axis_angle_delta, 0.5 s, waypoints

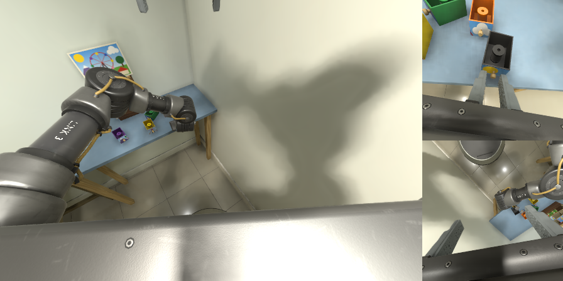R 441 31 569, 0 0 -100, 0 100 0, 110. L 650 143 31, 65 27 -71, 38 -93 0, 23. Base. Camera 121 -4 636, 55 -3 -84, -6 -100 0

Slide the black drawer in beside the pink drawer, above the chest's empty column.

right position: 0.0 -0.1 0.0; rotation: 0.23 -0.95 0.21 0.1
left position: 0.3 0.1 -0.5; rotation: -0.29 -0.69 -0.66 0.2; gripper: 0.5
base: 0.0 0.0 0.0
